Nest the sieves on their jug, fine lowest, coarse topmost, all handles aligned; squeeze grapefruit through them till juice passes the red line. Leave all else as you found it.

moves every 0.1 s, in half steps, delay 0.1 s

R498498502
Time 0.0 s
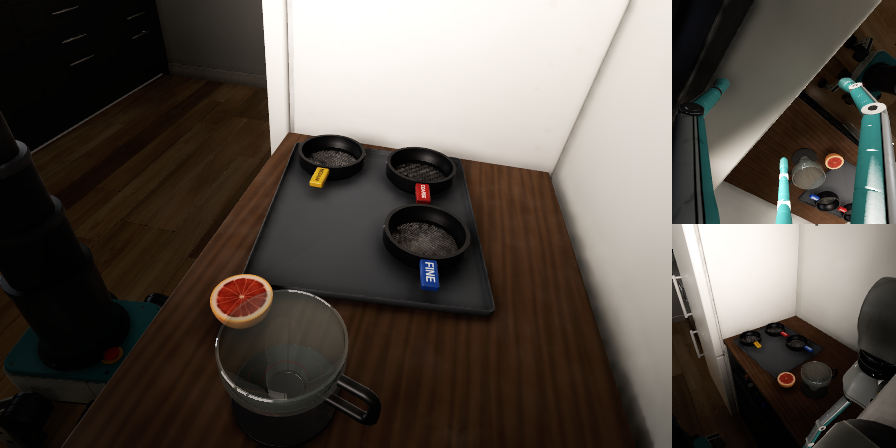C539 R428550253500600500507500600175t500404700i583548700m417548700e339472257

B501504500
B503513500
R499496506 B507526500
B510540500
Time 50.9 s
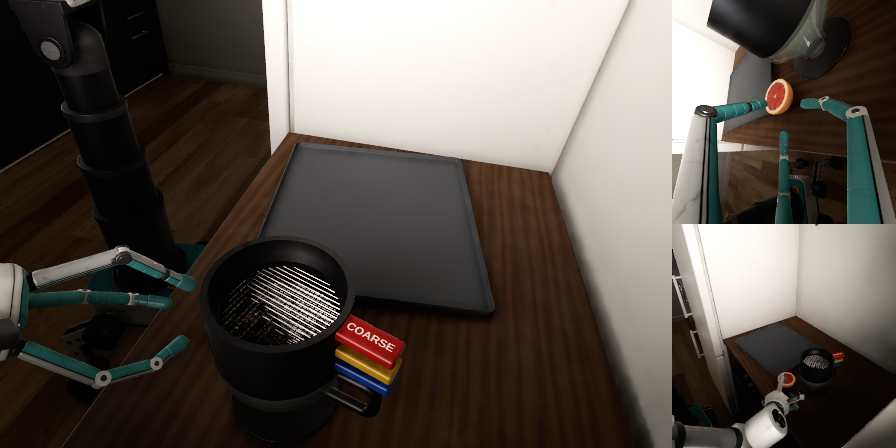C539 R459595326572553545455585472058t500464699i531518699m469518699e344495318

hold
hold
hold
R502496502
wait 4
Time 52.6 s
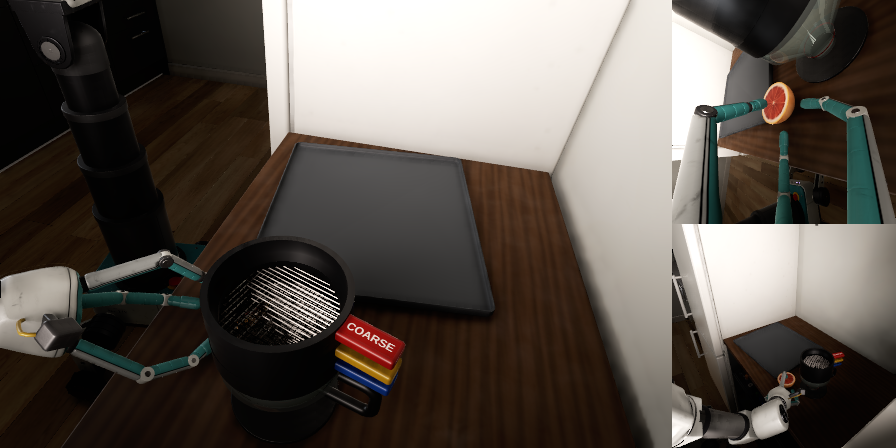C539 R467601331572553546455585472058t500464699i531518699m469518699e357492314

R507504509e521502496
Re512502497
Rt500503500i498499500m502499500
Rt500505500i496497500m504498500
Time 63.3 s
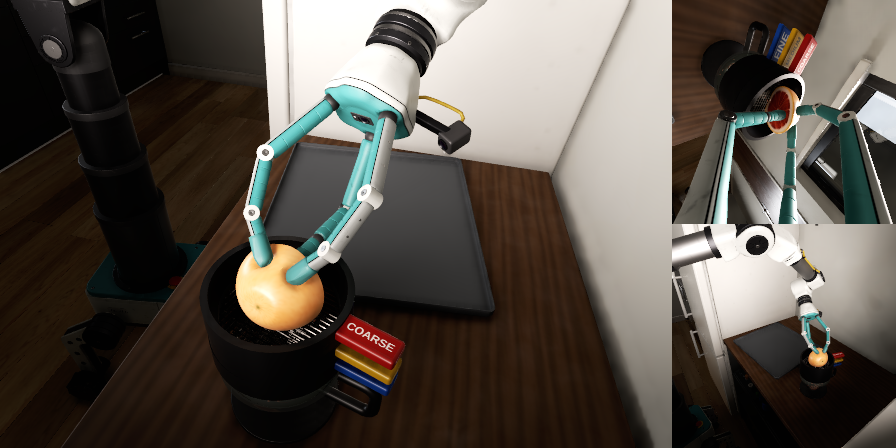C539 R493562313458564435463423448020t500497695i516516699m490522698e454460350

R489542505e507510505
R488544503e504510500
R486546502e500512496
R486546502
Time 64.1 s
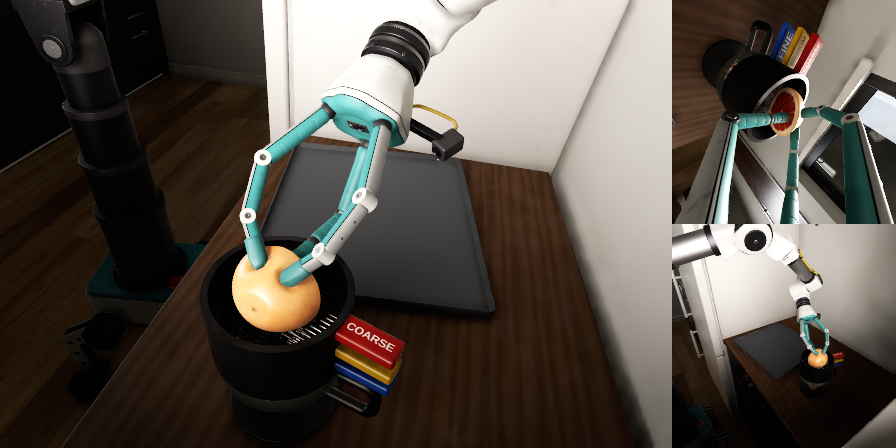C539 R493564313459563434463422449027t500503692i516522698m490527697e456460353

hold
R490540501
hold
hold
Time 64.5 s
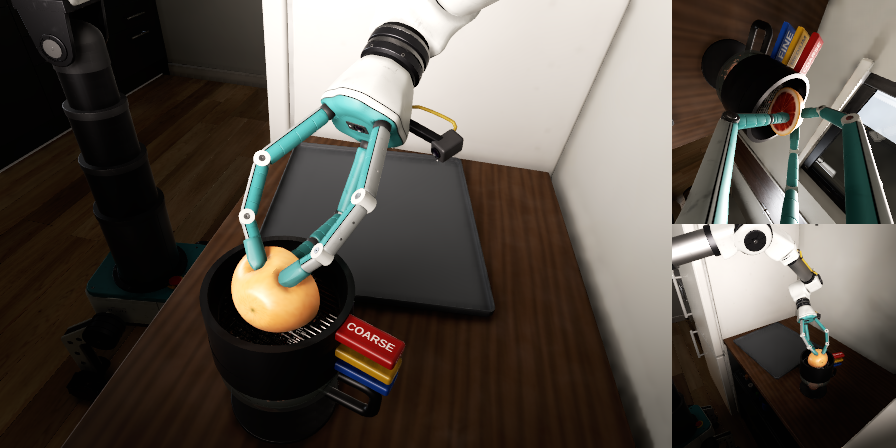C539 R492564313458563434464422449027t500503692i516523698m490527697e456460353

R490542501512500497500
R488544501
hold
hold
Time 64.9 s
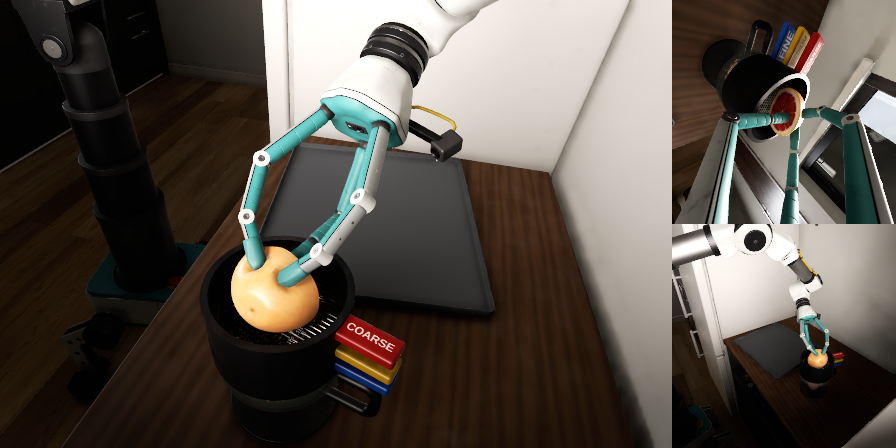C539 R492564313459563434463422449028t500504692i516524698m490527697e456460353

Rt500524486i447454466
hold
hold
hold
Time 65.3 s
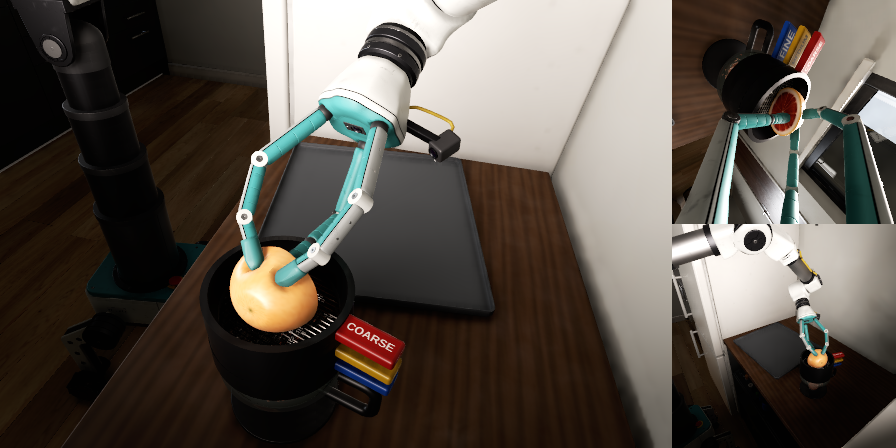C539 R492565313459563434463422449029t500505692i515525698m489527698e456460353

hold
hold
hold
hold
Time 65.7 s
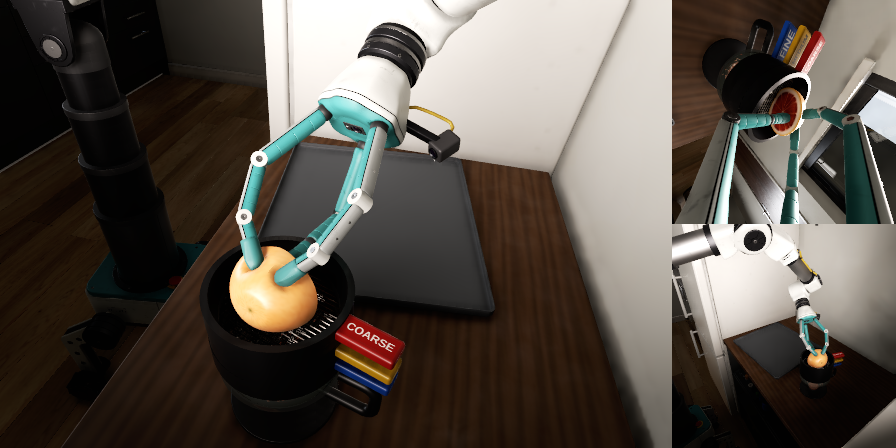C539 R492565313459563434463422449029t500505692i515525698m489527698e456460353

hold
hold
hold
hold
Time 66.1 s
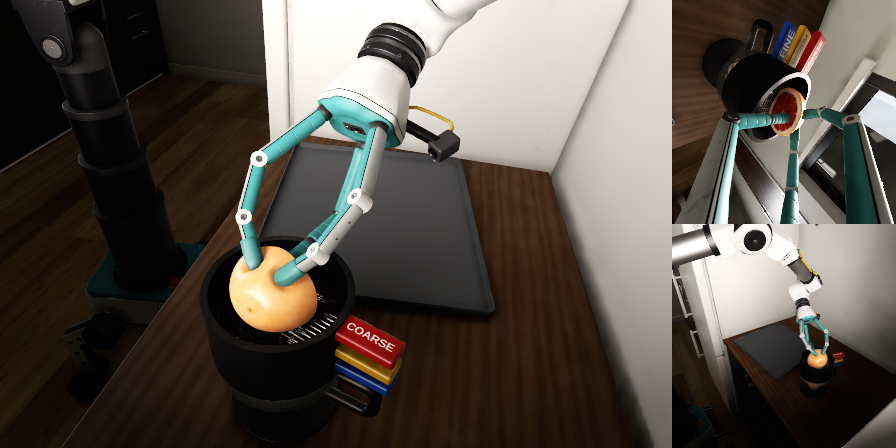C539 R492565313459563434463422449029t500505692i515525698m489527698e456460353

hold
hold
hold
hold
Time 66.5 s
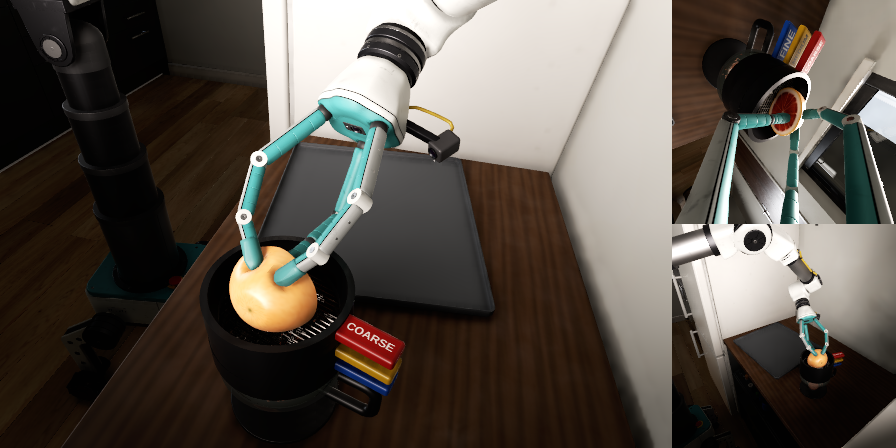C539 R492565313459563434463422449029t500505692i515525698m489527698e456460353

hold
hold
hold
hold
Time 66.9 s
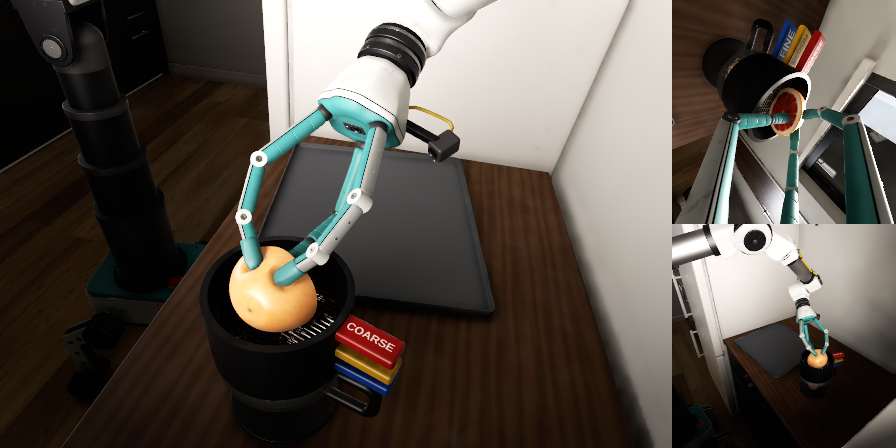C539 R492565313459563434463422449029t500505692i515525698m489527698e456460353

hold
hold
hold
hold
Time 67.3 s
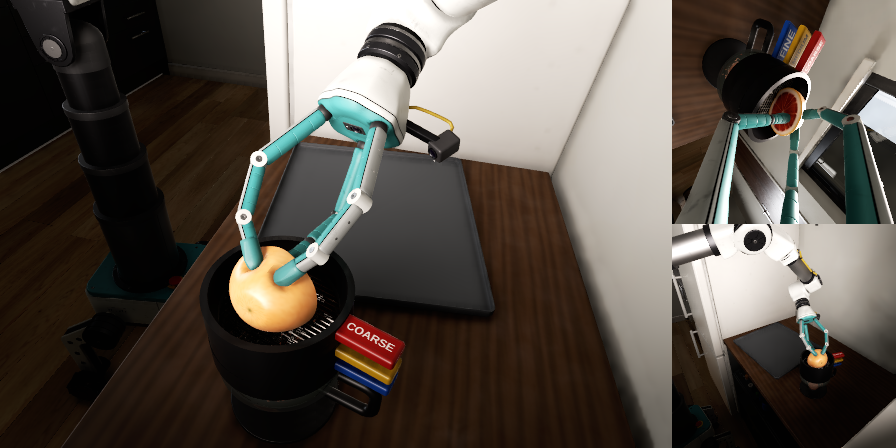C539 R492565313459563434463422449029t500505692i515525698m489527698e456460353

hold
hold
hold
hold
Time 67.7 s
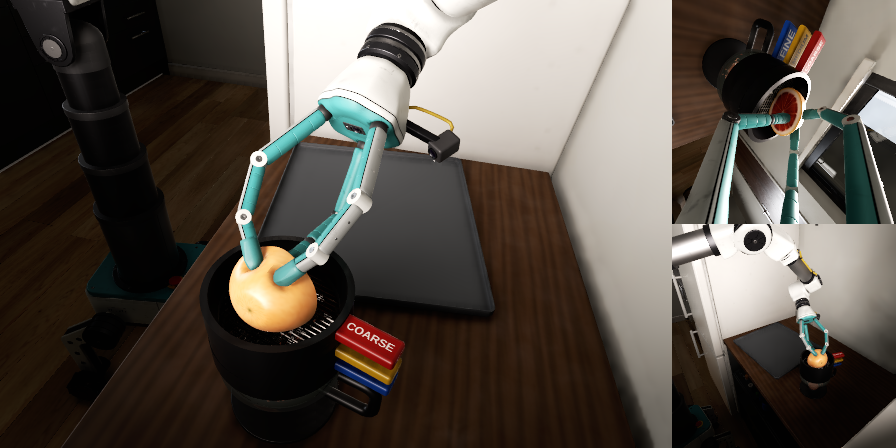C539 R492565313459563434463422449029t500505692i515525698m489527698e456460353

hold
hold
hold
hold
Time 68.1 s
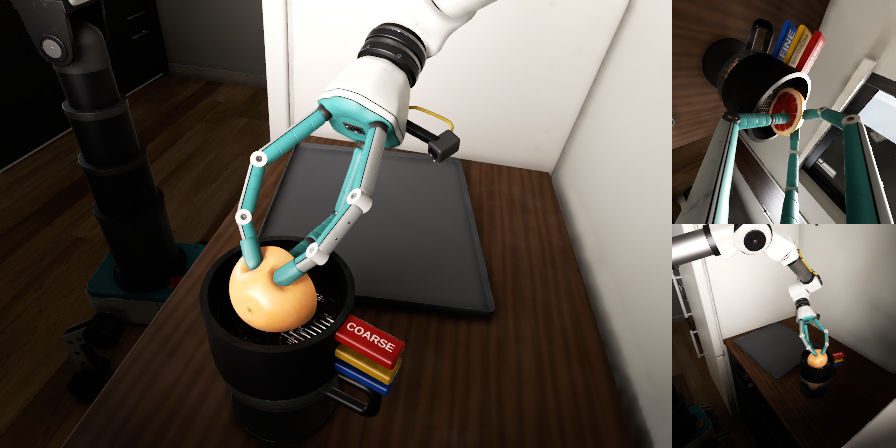C539 R492565313459563434463422449029t500505692i515525698m489527698e456460353

hold
hold
hold
hold
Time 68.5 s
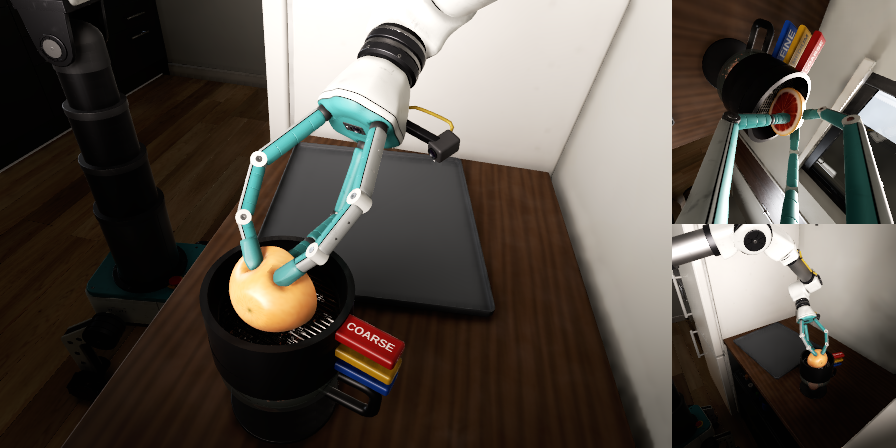C539 R492565313459563434463422449029t500505692i515525698m489527698e456460353

hold
hold
hold
hold
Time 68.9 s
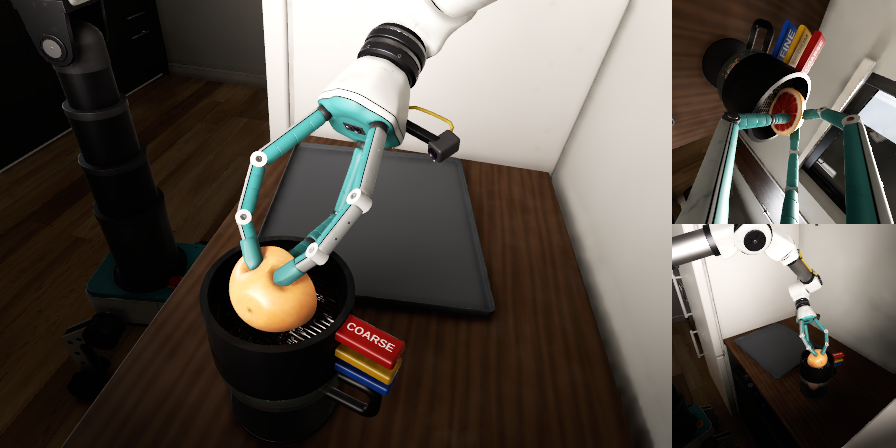C539 R492565313459563434463422449029t500505692i514525698m489527698e456460353

hold
hold
hold
hold
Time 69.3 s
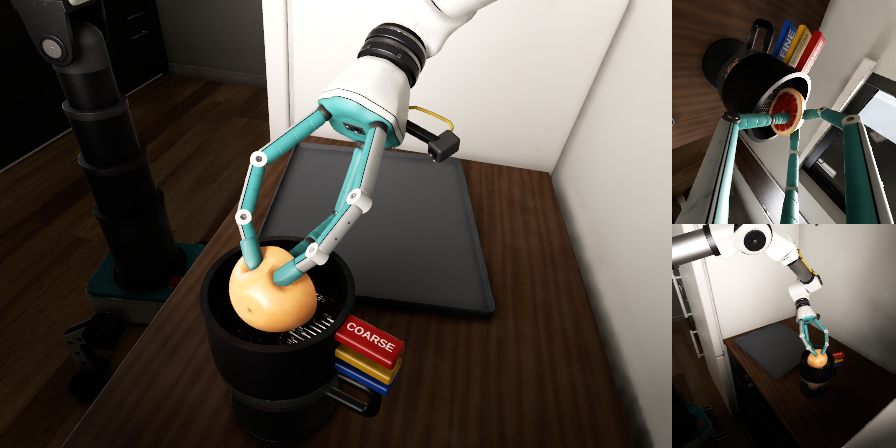C539 R492565313459563434463422448029t500505692i514525698m489527698e456460353

hold
hold
hold
hold
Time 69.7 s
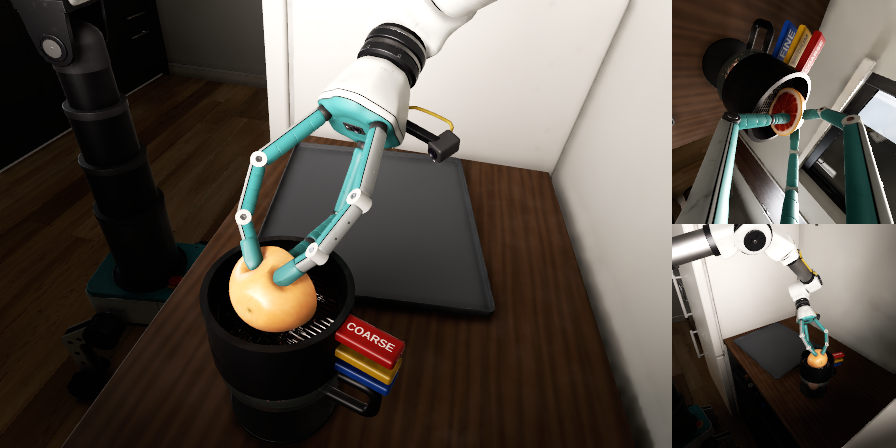C539 R492565313459563434463422448029t500505692i514525698m489527698e456460353

hold
hold
hold
hold
